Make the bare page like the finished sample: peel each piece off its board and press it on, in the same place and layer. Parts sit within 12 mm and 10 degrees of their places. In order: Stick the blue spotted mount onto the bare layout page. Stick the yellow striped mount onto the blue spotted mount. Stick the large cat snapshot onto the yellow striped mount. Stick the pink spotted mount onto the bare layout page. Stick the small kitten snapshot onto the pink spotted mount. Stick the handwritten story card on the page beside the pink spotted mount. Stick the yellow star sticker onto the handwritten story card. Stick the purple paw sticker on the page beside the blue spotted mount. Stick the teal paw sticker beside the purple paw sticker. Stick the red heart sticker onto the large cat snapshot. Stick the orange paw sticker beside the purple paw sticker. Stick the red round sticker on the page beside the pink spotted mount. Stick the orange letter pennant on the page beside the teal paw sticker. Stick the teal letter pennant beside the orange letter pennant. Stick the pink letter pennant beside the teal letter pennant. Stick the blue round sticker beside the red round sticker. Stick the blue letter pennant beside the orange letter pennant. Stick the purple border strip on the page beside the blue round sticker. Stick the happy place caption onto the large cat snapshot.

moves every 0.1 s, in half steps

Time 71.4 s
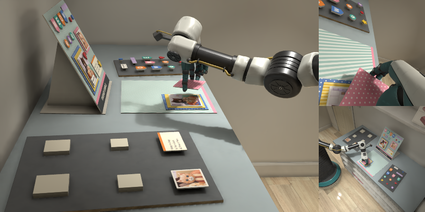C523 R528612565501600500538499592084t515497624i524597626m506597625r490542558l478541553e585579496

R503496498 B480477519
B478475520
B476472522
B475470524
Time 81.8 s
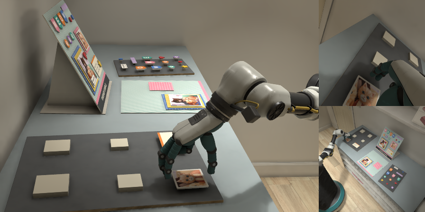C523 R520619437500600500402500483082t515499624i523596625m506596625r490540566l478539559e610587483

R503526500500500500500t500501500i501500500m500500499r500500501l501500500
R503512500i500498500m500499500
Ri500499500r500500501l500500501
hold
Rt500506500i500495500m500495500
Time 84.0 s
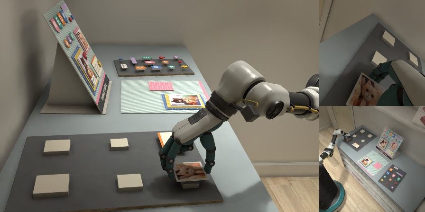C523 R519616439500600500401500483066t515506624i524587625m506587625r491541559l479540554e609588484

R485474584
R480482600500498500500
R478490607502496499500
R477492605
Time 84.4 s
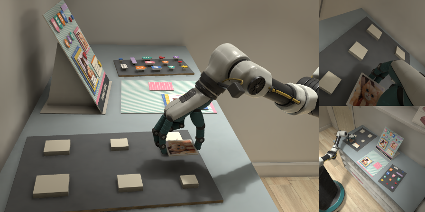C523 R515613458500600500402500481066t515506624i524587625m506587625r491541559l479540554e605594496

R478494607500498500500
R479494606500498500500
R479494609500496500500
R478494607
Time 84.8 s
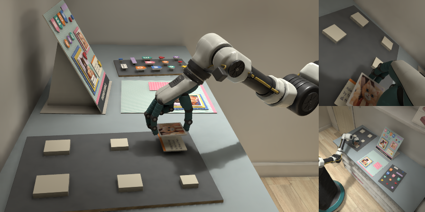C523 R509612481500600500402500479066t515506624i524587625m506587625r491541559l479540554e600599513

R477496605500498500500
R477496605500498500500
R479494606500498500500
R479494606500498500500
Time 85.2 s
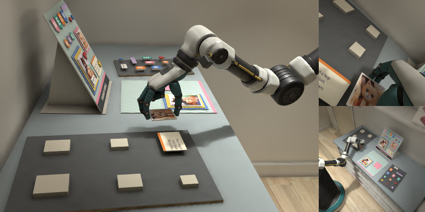C523 R504612504500600500403500477066t515506624i524587625m506587625r491541559l479540554e595599533

R478494607500496500500
R478496607
R478494607500498500500
R479494606501498502500
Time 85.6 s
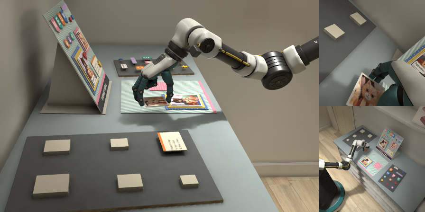C523 R499612527501600500403501475066t515506624i524587625m506587625r491541559l479540554e594593554

R480494597501498502500
R483496585500498500500t501507500i499496500r499501499
R489494563
R494494543
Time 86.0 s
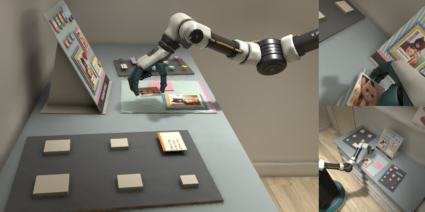C523 R495612545501600500404501474066t516506624i523587625m506587625r490542558l478540553e593586566

R498496520
R501496507501500502500
R503496500
hold
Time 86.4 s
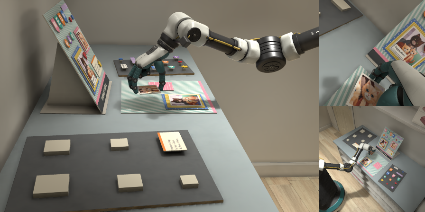C523 R494612547500600500404500473066t516506624i523587625m506587625r490542558l478540553e593585567

B500499499
B498496489
B495489471
B491483455
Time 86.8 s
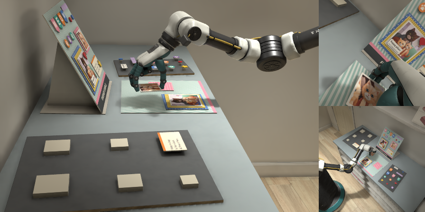C523 R495612556500600501403500477066t516506624i523587625m506587625r490542558l478540553e595585573

B489480448
B490481450
B493486462
R503494488500498500500 B496494481
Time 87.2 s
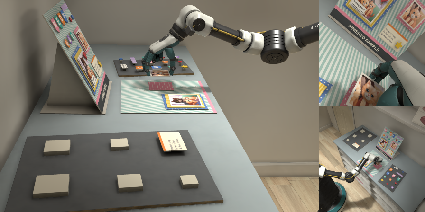C523 R504612594500600500400500491066t516506624i523587625m506587625r490542558l478540553e605585594

hold
hold
hold
hold
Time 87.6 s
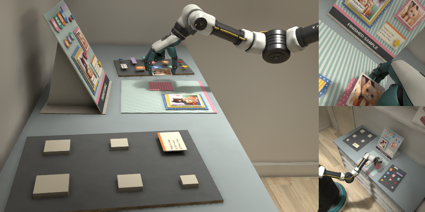C523 R505612593500600500400500491066t516506624i523587625m506587625r490542558l478540553e606585595

hold
hold
hold
hold
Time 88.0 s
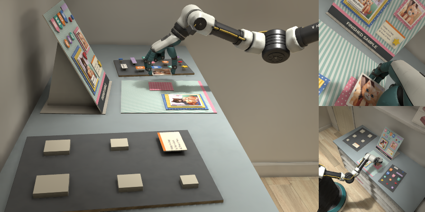C523 R505612594500600500400500491066t516506624i523587625m506587625r490542558l478540553e606585595

hold
hold
R504508502
R504520502
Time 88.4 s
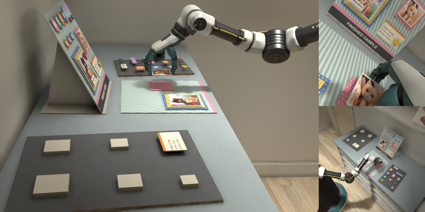C523 R505613594500600500400500491066t516506624i523587625m506587625r490542558l478540553e606586595

R504534502t499507500i500497500
R504540502
R504538502
R503528500t500505500m500498500
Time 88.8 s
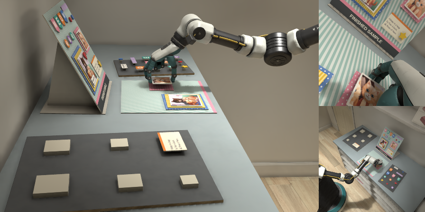C523 R505621595500600500400500491066t515506624i523587625m506587625r490542558l478540553e608588595

R503512498t500502500i500499500m500499500
R503500498501498502500t500499500i500501500m500501500
Rt500497500i500503500m500503500
Rt500496500i500505500m500504500
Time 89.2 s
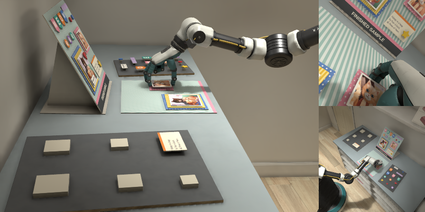C523 R505623594500600500400500490070t515504624i524589625m506589625r490542558l478540553e608589594

Ri500503500
Rr500500502l500499502
Rl500499504
Rt500498500i500502500m500502500r500497504
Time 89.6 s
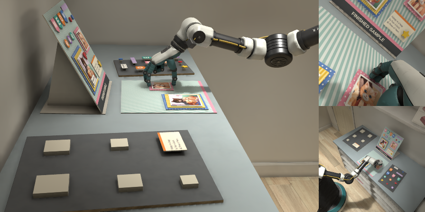C523 R505623594500600500401500490076t515501624i524592625m506592625r490542560l478540555e608589594

R507490499r500498504l501500504
R516484500t500499500m500502500l501500502
R528486503r500500502
R538492503r500500502l500500501
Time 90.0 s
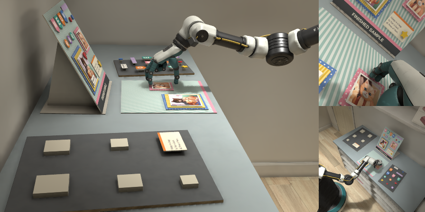C523 R507622595500600501401500490079t515499624i524593625m506594625r490540564l479539559e611588598

R535496503
R527500499r500501501
R513508497r500501501
R506512498
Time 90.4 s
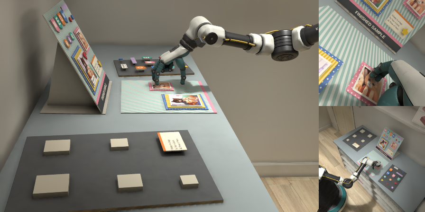C523 R513622595500600500401500490079t515499624i524593625m506594625r490540566l478539560e616587605

R503508500
R504506499499500498500
hold
R503506500
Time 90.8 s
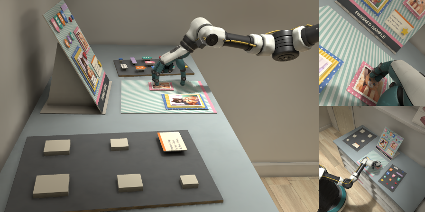C523 R513623595498600500401498490079t515499624i524593625m506594624r490540566l478539560e617587605

R503504500m500500501
R504490499
R503474495t500503500i500499500m500499501
R502460470t500507501i500497500m500496500r500500499l501500499
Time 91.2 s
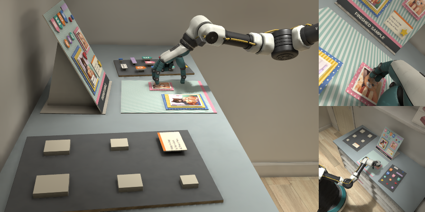C523 R513620594500600500400500490077t515501624i524593625m506593625r490540566l478539560e616586606

R501456440t501508501m500496500r500500497l501500497
R502466409500498500500t501500500i500499500m500499500r500499500l501500500
R499476393t500497500r500500501l500500501
R502484386500498500500
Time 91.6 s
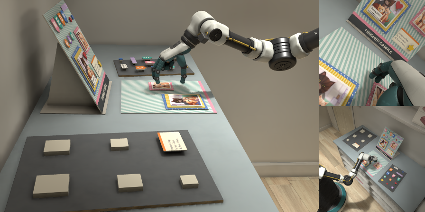C523 R512615575500600500401500489073t515503625i524591625m506591625r490540566l479539559e612592595

R500488385500498500500
R500490388
R500492388500496500500
R500492388
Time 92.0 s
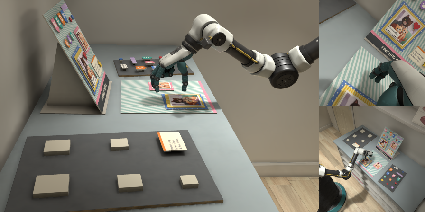C523 R512613552500600500401500487074t515502625i524591625m506591625r490540566l479539559e607601572

R500492388
R500490388500498500500
R500492388
R500492388500498500500
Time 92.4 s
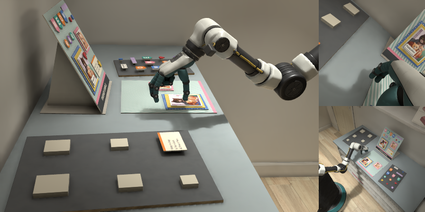C523 R512612528500600500401500486074t515502625i524591625m506591625r490540566l479539559e604602549

R500492388501496502500
R500492388
R500492388500498500500
R500492388
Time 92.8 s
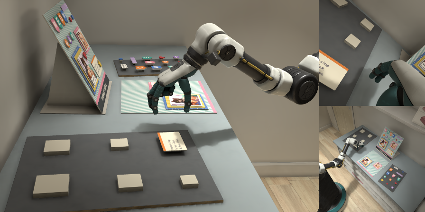C523 R511611504500600500401500484074t515502625i524591625m506591625r490540566l479539559e605598528

R501492389500498500500
R500492398
R500492410498498501500
R501494433498498501500
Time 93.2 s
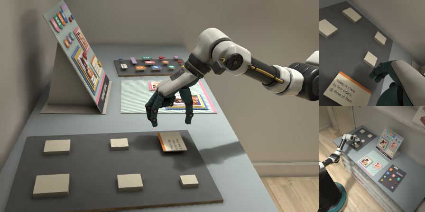C523 R511610484500600500401500483074t515502625i524591625m506591625r490540566l479539559e605590514

R502496455
R503496478
hold
hold
hold
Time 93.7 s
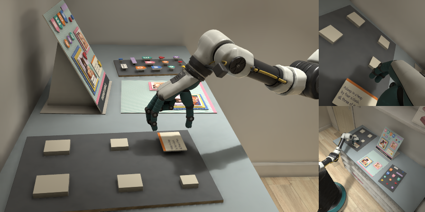C523 R511610480500600500402500483074t515502625i524591625m506591625r490540566l479539559e606587511

R504508499
R506520501
R506536501502500499500
R504542499t500502500i500498500m500498500
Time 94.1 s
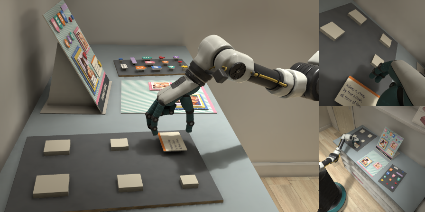C523 R511614480500600500402500483074t515502625i524591625m506591625r490540566l479539559e607589511

R504538499t500503500r500500499
R503526500t500502500r500500501
R503512500t500502500i500498500m500498500r500500499
Rt500500499i501500500m501500500r500500501
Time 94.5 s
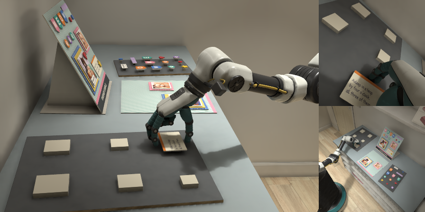C523 R511622480501600500402501483069t515504625i524589625m506589625r490540566l479539559e608591512

Ri500501500m500501500
Rt500504500i500495500m500495500
Rt500506500m500495500
Rt500506500i500495500m500495500
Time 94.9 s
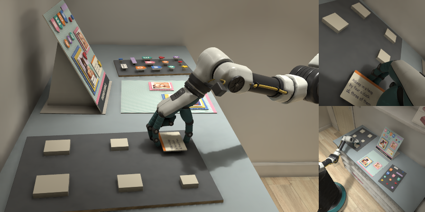C523 R511622480500600500402501483060t515509624i524584625m506585625r490540567l479539559e608591512

Rt500505500i500495500m500495500
Rt500505500i500495500m500495500
Rt499500500i500499500m500499500
Rt500505500i500498500m500498499r500500499l500500499
Rt500507500r500500497l500500497
Ri500497500m500497500
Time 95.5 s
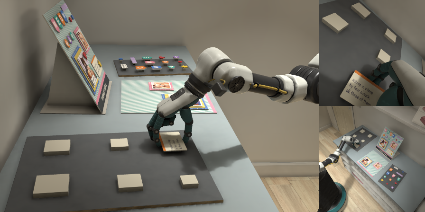C523 R511622480501600500402501483057t515511624i524583625m506583625r490540565l478539558e608591512

Rr500500497l501500497
Ri499496500r500500497l501501498
Rr500500497l501501498
hold
R502494499r500501498l500501498
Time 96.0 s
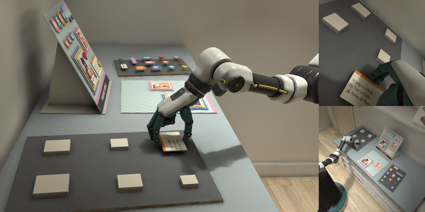C523 R511622480500600500402500483056t515511624i523582625m506582626r490540561l479540555e608591512

R502484499
R502470503
R511460520t501507500i500497500m500497499r500501499
R521460542
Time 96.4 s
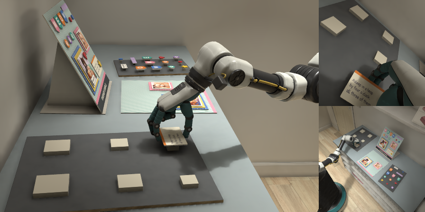C523 R512617481500600500402500483056t515511624i523582626m506582626r490541559l479541553e608591512

R529470569500498500500
R534480585500496500500
R536490594500494500500
R538492593
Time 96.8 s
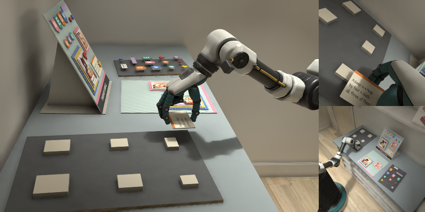C523 R518613498500600500402500480056t515511625i524583626m507582625r490542559l479541553e610600522

R539494597502496499500
R539496594502496499500
R538496593502496499500
R537496591500496500500
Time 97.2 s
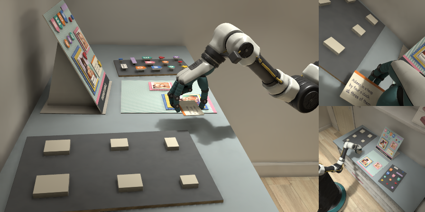C523 R526613518500600500403500477056t516511625i524583626m507582625r490542559l479541553e613609539

R533496584500496500500
R530496570
R523496551500498500500
R515496534499498498500
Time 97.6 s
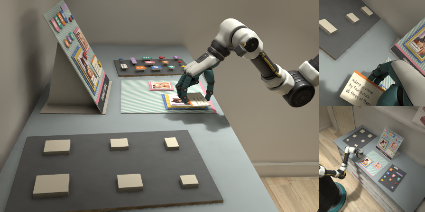C523 R531612534499600500403499475056t516511625i524583626m507582625r490542559l479541553e616611559

R508496517
hold
hold
hold
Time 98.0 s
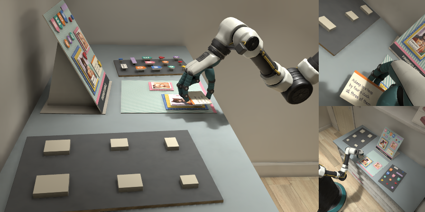C523 R532612536500600500403500475056t516511625i524583626m507582625r490542559l479541553e616611563

B499494496
B498484489
B497473481
R500500510500500500500 B495464475
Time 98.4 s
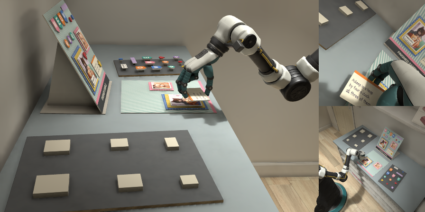C523 R531612545500600500403500478056t516511625i524583626m507582625r490542559l479541553e616611572

B494457471
R502496503 B494455469
Rt499506500 B494457469
B495460472
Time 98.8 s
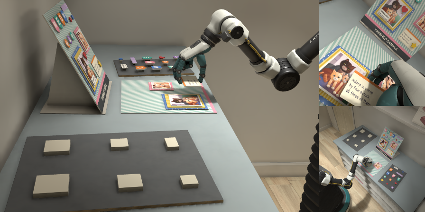C523 R529613579500600500401500487056t515511625i524582626m507582625r490542559l479541553e616611596

B496468477
B497477483
B498488491
hold
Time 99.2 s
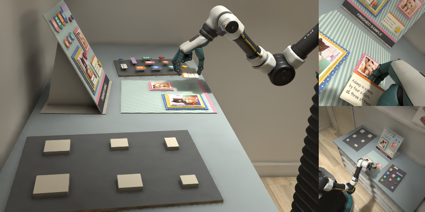C523 R530613598500600500400500492056t514511625i524582626m507582625r490542559l479541553e617611609

hold
Rt501507499
hold
hold
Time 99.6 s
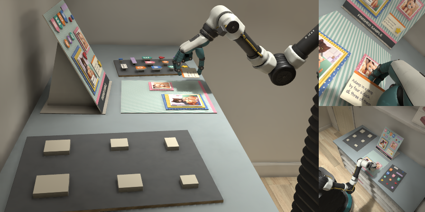C523 R530612596500600500400500492056t515511624i524582626m507582625r490542559l479541553e617611609

hold
hold
hold
R503506498
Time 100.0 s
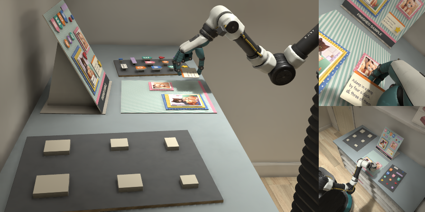C523 R530612597500600500400500492056t515511624i524582626m507582625r490542559l479541553e617611610

R503520498
R503536498
R502542496
R503540498
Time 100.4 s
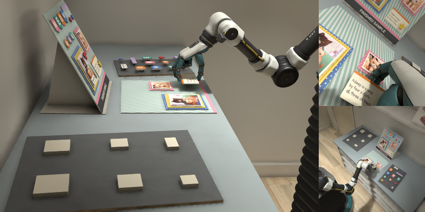C523 R530620597501600500400501492056t515511624i524582626m507582625r490542559l479541553e621613609

R503526498t501505500m499498500
R503512498t500502500i500499500m500499500
R502502499t500499500i500501500m500501500
Rt500497500i500503500m500503500
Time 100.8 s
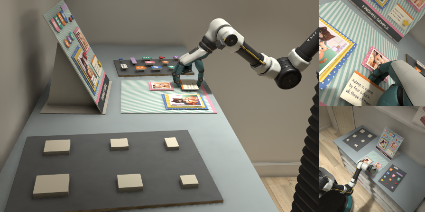C523 R530624596500600500400500492058t515510624i524583626m506583625r490542559l479541553e623614609

Rt500496500i500504500m500504500
Rt500497500
Ri500501500r500500502l500499502
Rr500500503l500499504
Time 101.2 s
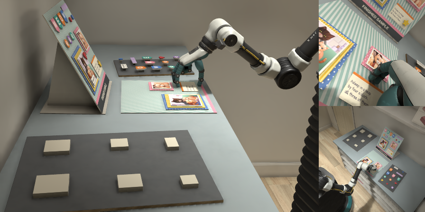C523 R530624597500600500400500492065t515507624i524587626m506587625r490542559l479541554e623614609

R503496498t500498500i500502500m500502500r500500504
R509490498
R514486499r500500502l500500502
R526486500500500497500r500500502
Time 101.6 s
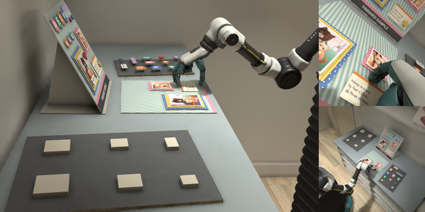C523 R531623597500600500400500492068t515505624i524588626m506588625r490542563l478540557e623614610

R536490500
R534496501500500497500r500499501l500499501
R526500500500500497500r500499501
R514508499
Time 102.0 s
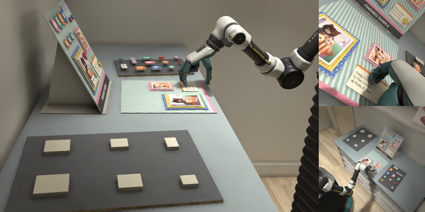C523 R538622597502600500400502492068t515505624i524588626m506589625r490541565l478539559e627615612

R506512498l501500501
R502510499
hold
hold
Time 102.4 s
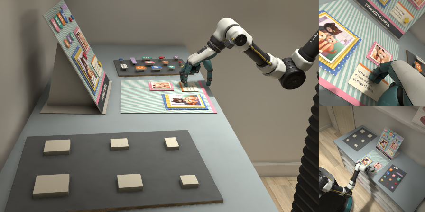C523 R538623597501600500400501492068t515505624i524588626m506588625r490541566l479539560e628616613

R502494499i500501500
R501480502t500506500i500495500m500494501
R497462515t500512500i500489500m500488500
R495452535500498500500t500512500i500489500m500488500
